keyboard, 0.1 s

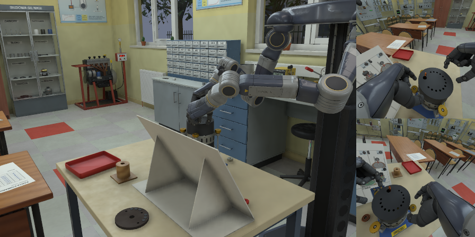R 89 329 1216, -5 92 -39, -98 2 19, 29, tips 15 16 125, 15 77 126, 7 44 71, -10 41 63, -21 40 57. L 73 329 1081, 11 84 53, 98 -1 -18, 28, tips 15 -17 124, 15 -77 126, 6 -44 70, -10 -41 62, -22 -40 56. Base. Camera 1360, -1 28 96, 100 3 0

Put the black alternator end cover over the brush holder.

R> ring 0 0 2 L> z2 ring 0 0 1 little 0 0 1
